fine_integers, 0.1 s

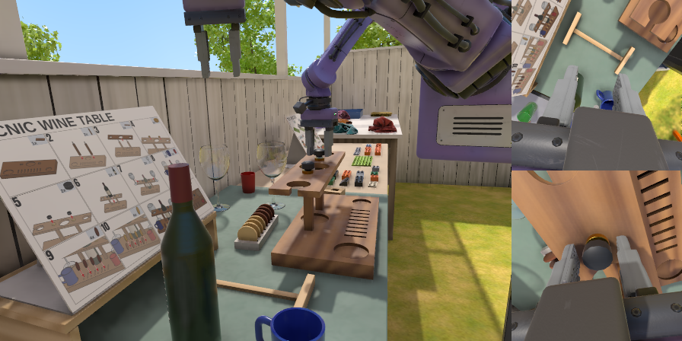R 410 -120 968, 0 0 -100, -100 7 0, 44. L 431 297 1189, 11 -18 -98, -87 -50 0, 42. Base. Camera 68 790 1153, 51 -83 -24, -86 -51 -5
41004,-12030,96787,-21458,22915,60,4402,43117,29745,118897,26167,-15134,2849,4208,0,0,0

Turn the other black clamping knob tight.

41012,-12014,96676,-25092,18883,65,4402,43128,29758,118883,26168,-15134,2848,4208,-6,1,1
